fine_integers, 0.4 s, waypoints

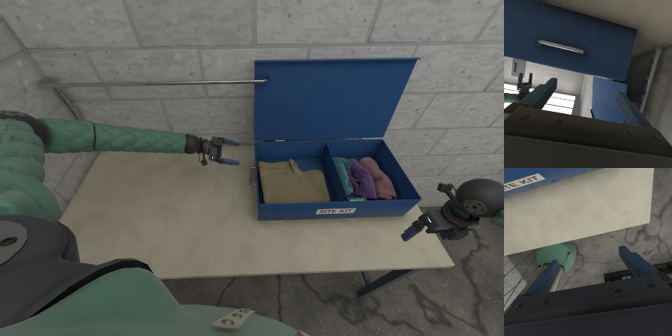R 561 -369 242, 0 0 -100, 38 -92 0, 110. L 752 328 173, 37 -87 -32, 92 39 1, 109. Base. Head 20 49. Camera 136 27 859, 61 23 -76, 34 -94 0
56124,-36944,24168,-30801,-6080,32,10982,75212,32754,17347,10998,16393,-7777,10923,0,0,0,3506,8511

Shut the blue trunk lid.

56130,-36894,24182,-30821,-6081,58,10982,75642,28972,12742,11264,16546,-7754,11000,1,4,-4,3501,8509
